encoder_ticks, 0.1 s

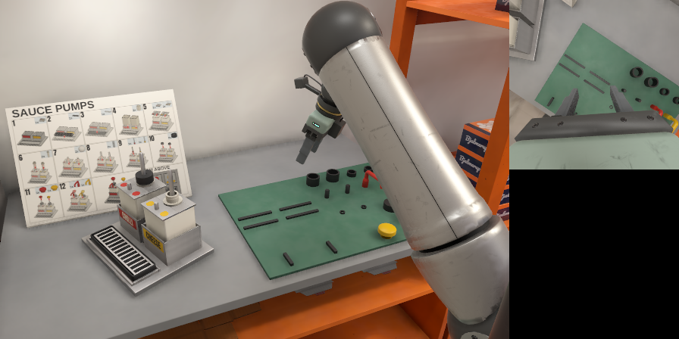R joints -20 44 -51 91 60 61 91, 647 -81 987, 28 22 -93, 62 -79 0, 60. Torso joints 519. Camera -176 382 1458, 81 -32 -48, -37 -93 -1
1820,2544,1469,3080,2734,2746,3081,60,519

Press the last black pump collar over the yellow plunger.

1868,2562,1457,3084,2737,2755,3045,60,518
